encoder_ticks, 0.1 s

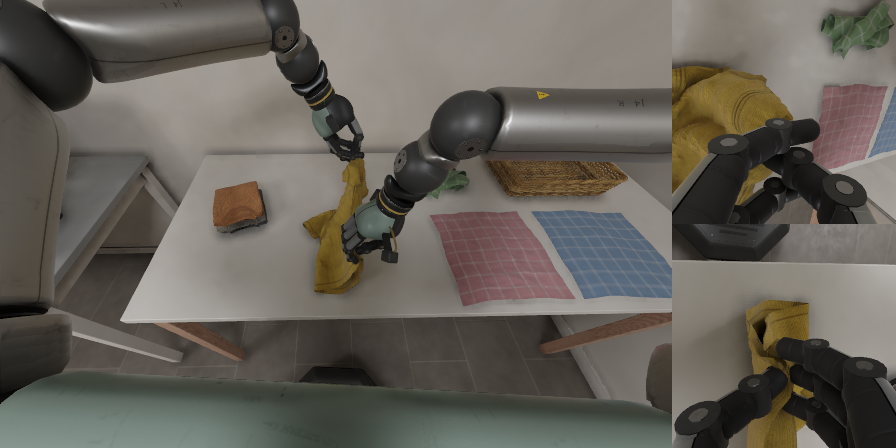R joints 106 36 -97 127 -64 13 87, 402 -30 173, -4 34 -94, -13 93 34, 0, tips 0 -6 143, 23 4 145, 0 11 147, -23 3 144. L joints 113 20 -108 79 -53 33 -101, 634 -21 258, 6 -49 -87, 12 -86 49, 0, tips 0 -8 141, 23 14 138, 0 -19 152, -23 15 139. Torso joints 693. Base. Camera 131 3 612, 61 3 -79, 4 -100 0
3258,2457,939,3493,1325,2196,3038,0,0,-6,143,23,4,145,0,11,147,-23,3,144,3337,2275,824,2944,1440,2419,903,0,0,-8,141,23,14,138,0,-19,152,-23,15,139,693,0,0,2048

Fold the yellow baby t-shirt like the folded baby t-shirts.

3246,2468,911,3494,1304,2168,3010,0,0,-1,141,23,4,145,0,3,144,-23,3,144,3303,2235,824,2919,1462,2391,914,0,0,-27,125,23,14,138,0,18,136,-23,15,139,693,0,0,2048
